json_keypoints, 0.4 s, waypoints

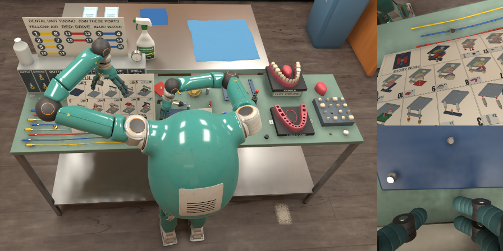R 332 93 29, 2 21 -98, -99 10 0, 27, tips 0 -22 145, 12 21 146, -12 22 147. L 290 328 306, -1 0 -100, 35 94 0, 126, tips 0 75 145, 12 -74 147, -12 -74 147. Base. Camera -715 210 1387, 57 -15 -81, -17 -98 6
{"right": {"points": [330.0, 67.5, 146.8, 355.6, 90.4, 29.4, 309.3, 95.1, 29.5], "thumb": [0.0, -22.3, 145.5], "index": [11.5, 21.2, 146.5], "middle": [-11.5, 21.7, 146.9]}, "left": {"points": [291.4, 327.6, 425.7, 315.8, 396.2, 305.5, 265.1, 259.2, 305.8], "thumb": [0.0, 75.1, 145.4], "index": [11.5, -74.0, 146.6], "middle": [-11.5, -74.0, 146.6]}, "base": [0.0, 0.0, 0.000]}

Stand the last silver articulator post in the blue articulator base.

{"right": {"points": [328.2, 54.2, 139.1, 354.4, 77.0, 21.8, 307.4, 81.9, 21.8], "thumb": [0.0, -22.2, 145.4], "index": [11.5, 21.1, 146.5], "middle": [-11.5, 22.3, 146.8]}, "left": {"points": [291.2, 327.5, 425.9, 315.7, 396.1, 305.7, 264.9, 259.1, 306.0]}}
